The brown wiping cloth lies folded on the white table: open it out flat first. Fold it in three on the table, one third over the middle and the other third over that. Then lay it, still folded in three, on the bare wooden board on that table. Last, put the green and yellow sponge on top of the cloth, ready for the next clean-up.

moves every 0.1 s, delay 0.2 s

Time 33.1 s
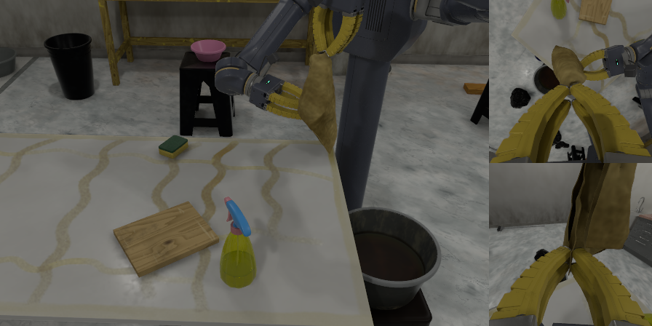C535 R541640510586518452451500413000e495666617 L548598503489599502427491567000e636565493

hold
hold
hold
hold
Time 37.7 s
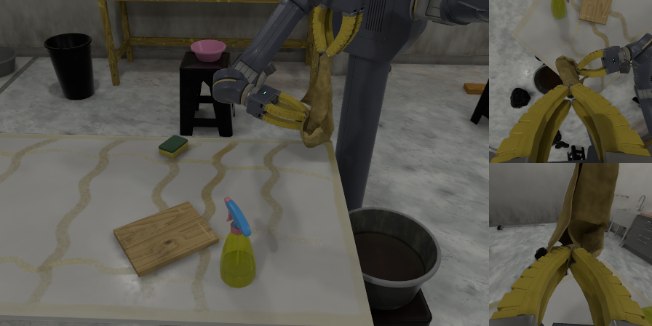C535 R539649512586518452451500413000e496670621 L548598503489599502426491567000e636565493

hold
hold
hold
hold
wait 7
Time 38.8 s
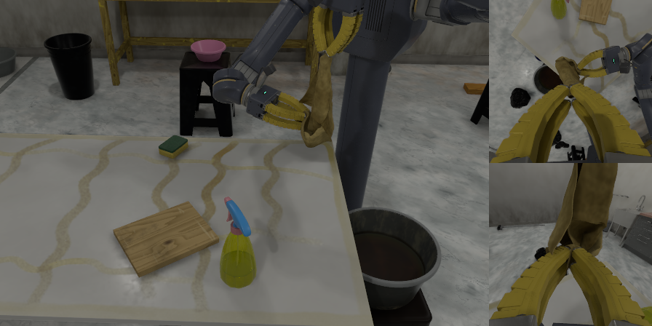C535 R539649512586518452451500413000e496670621 L548598503489599502426491567000e636565493

hold
hold
hold
hold
hold
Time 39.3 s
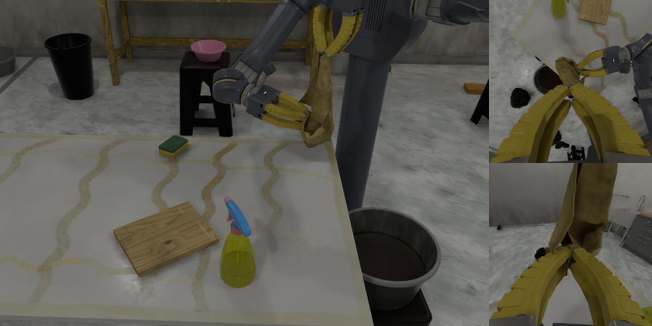C535 R539649512586518452451500413000e496670621 L548598503489599502426491567000e636565493

hold
hold
hold
hold
hold
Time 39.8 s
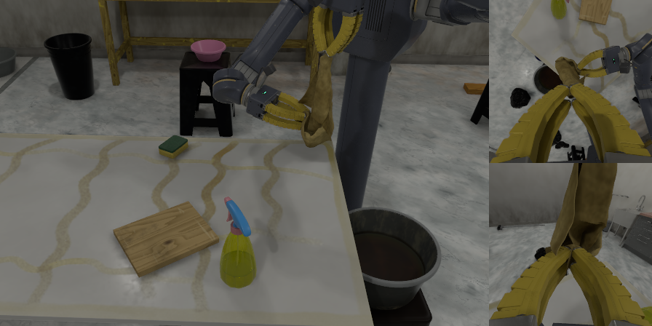C535 R539649512586518452451500413000e496670621 L548598503489599502426491567000e636565493

hold
hold
hold
hold
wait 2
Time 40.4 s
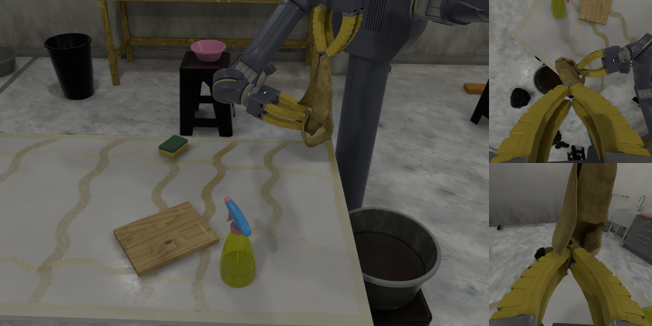C535 R539649512586518452451500413000e496670621 L548598503489599502426491567000e636565493

hold
hold
hold
hold
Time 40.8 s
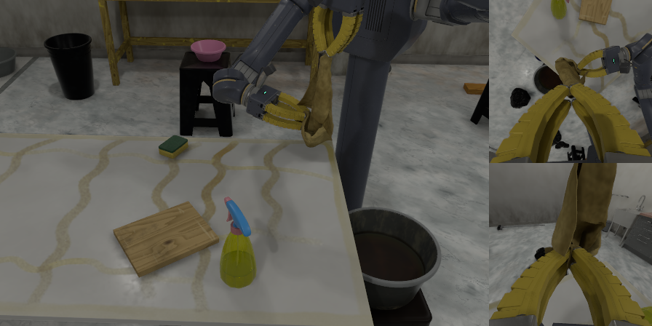C535 R539649512586518452451500413000e496670621 L548598503489599502426491567000e636565493

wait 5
R498510501500502500500
R495521502500505500500
R493531503500507499500
R492536503500508500500
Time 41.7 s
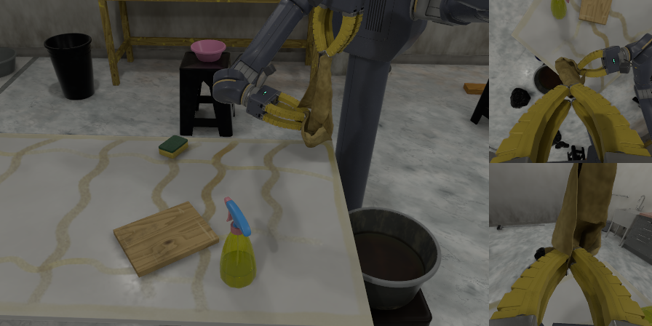C535 R539650512585518451450499413000e496671621 L548598503489599502426491567000e636565493

R492539504500509500500e517525521
R492537504500509500500
R494532503500508500500
R495523502500506500500
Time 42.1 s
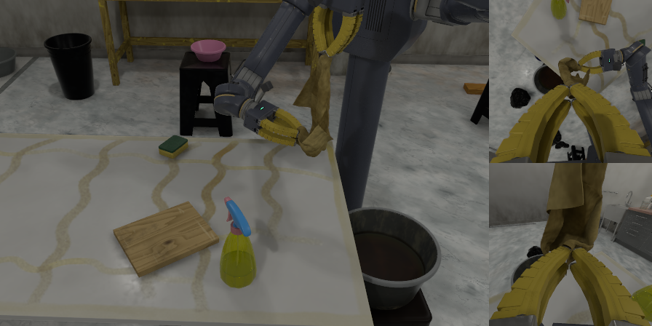C535 R535664514579517442441500419000e501680630 L548598503489599502426491567000e636565493

R497513501
hold
hold
hold
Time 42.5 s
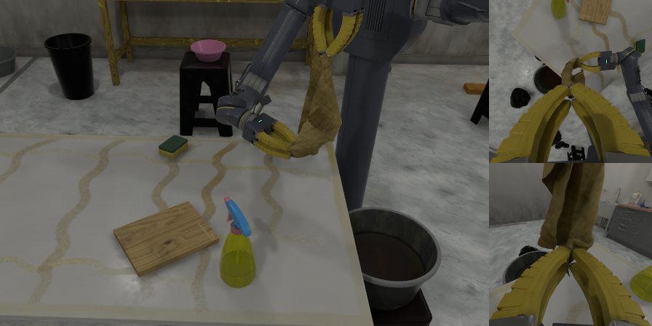C535 R533675515574517435434500425000e506686635 L548598503489599502427491567000e636565493

hold
R500500500500500500540
R500500500500500500540
R500500500500500500540
